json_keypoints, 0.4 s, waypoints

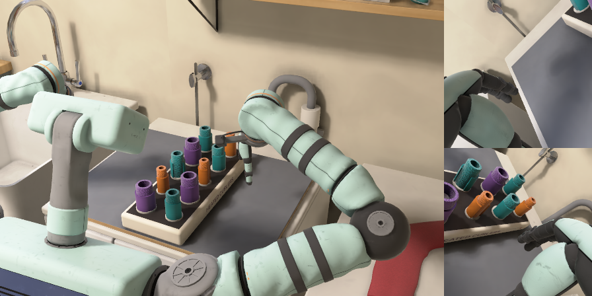R 491 -197 1015, 0 1 -100, 90 43 0, 81, tips 13 -10 103, 18 89 104, 3 89 105. L 501 219 1013, 1 0 -100, -100 0 -1, 81, tips 13 10 103, 18 -89 104, 3 -89 105. Base. Camera -369 -474 1591, 81 31 -50, 36 -93 -1
{"right": {"points": [491.2, -197.7, 1134.7, 445.8, -218.8, 1014.7, 536.4, -175.3, 1014.8], "thumb": [12.9, -10.4, 103.1], "index": [18.1, 89.3, 104.2], "middle": [3.0, 89.3, 105.4]}, "left": {"points": [499.9, 219.4, 1133.3, 450.5, 219.0, 1012.9, 551.1, 219.3, 1013.7], "thumb": [13.0, 10.3, 103.3], "index": [18.2, -89.3, 104.1], "middle": [3.2, -89.1, 105.3]}, "base": [0.0, 0.0, 0.000]}

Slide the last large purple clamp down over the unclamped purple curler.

{"right": {"points": [499.0, -221.2, 1134.7, 452.1, -238.5, 1014.5, 546.6, -204.1, 1014.8], "thumb": [12.8, -10.0, 103.7], "index": [18.0, 89.3, 104.4], "middle": [3.0, 89.5, 105.3]}, "left": {"points": [499.9, 219.1, 1133.3, 450.5, 218.7, 1013.0, 551.1, 219.0, 1013.7], "thumb": [13.1, 10.5, 103.6], "index": [18.1, -89.6, 104.6], "middle": [3.3, -89.4, 105.3]}}
